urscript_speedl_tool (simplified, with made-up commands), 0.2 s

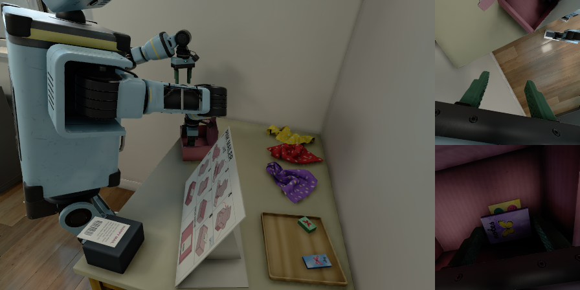R -87 625 1013, -4 100 -1, 19 0 -98, 82. L -151 383 1254, -1 100 -2, -79 -2 -61, 58. Base. Camera 652, 3 51 86, 100 -7 0

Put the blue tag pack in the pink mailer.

right: speedl(in_tool([0.001, -0.003, 0.001, 0.00, 0.00, 0.00]), a=5)
right: rq_move(54)
left: speedl(in_tool([0.000, 0.000, 0.000, 0.00, 0.00, 0.00]), a=5)
left: rq_move(120)
set_base([0.000, 0.000, 0.00])
